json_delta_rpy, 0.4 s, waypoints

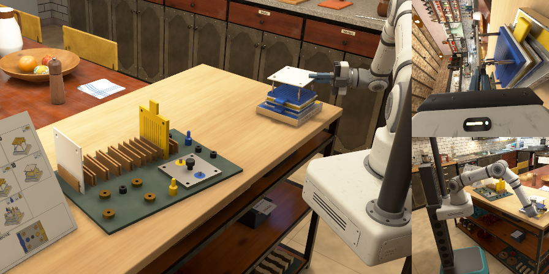R 667 -151 145, 50 86 -8, -2 -8 -100, 3. Base. Camera -692 854 775, 80 -36 -48, -38 -92 5

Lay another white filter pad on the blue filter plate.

{"arm": {"position": {"x": -0.1, "y": 1.1, "z": -36.0}, "grip": 0.00}}
